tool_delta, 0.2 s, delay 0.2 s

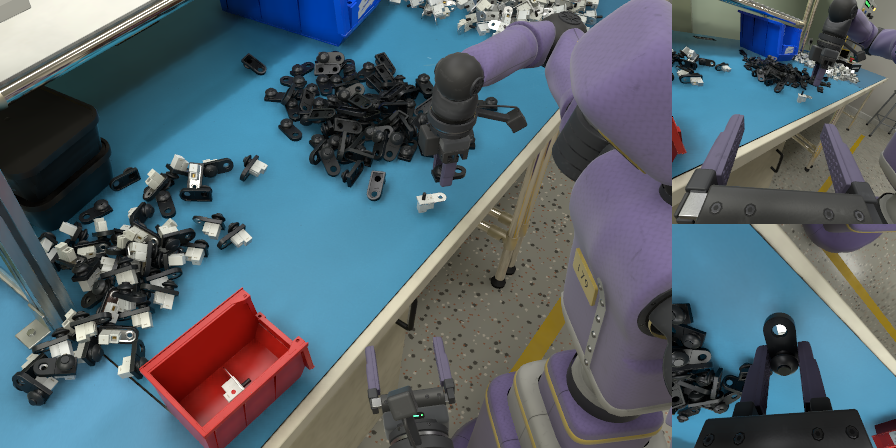R 163 709 727, 0 100 1, 21 1 -98, 24. L 77 672 386, -9 -7 99, 99 -13 8, 68. Camera 791, 0 75 66, 100 0 0

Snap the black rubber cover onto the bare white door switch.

R499501499500500500477 L499500499500500500500
